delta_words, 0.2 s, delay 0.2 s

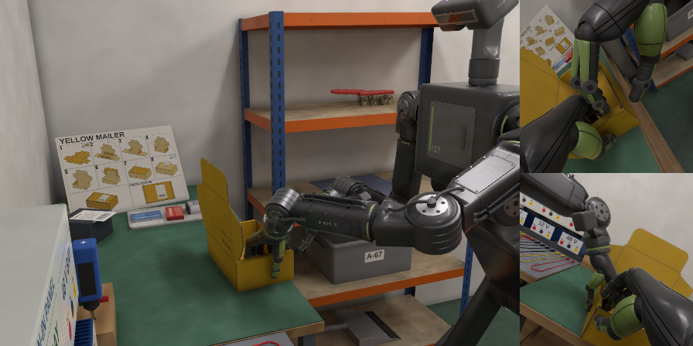R 68 467 1036, -42 80 -43, -76 -57 -31, 30, tips 15 25 124, 21 70 126, 4 70 125, -12 70 122, -27 72 109. L 14 523 1006, 0 100 -2, 41 -2 -91, 3, tips 17 -38 123, 26 -56 124, 4 -56 123, -12 -57 120, -28 -57 109. Base. Camera 556, -1 27 96, 100 3 0

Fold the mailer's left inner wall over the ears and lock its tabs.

R right 0 tipaway 0t500500500i500499500m500500500r500499500l500500500 L right 1 down 3 tipaway 0 close 3t504466482i494518492m501511494r501502500l502502499 B500500500
